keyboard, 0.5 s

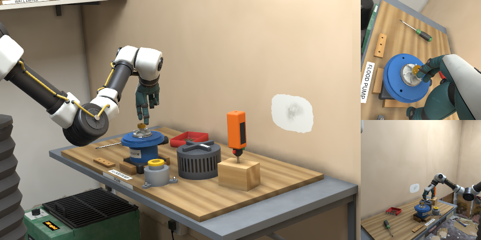R -146 434 1881, 0 100 0, -21 0 98, 56, tips 15 12 125, 24 82 125, 6 82 125, -10 40 66, -22 39 60. Base. Camera 640, -2 23 97, 100 7 0

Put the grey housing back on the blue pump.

> d14 f21 s39 e6 z17 thumb 0 -6 0 index 0 5 0 middle 0 6 0
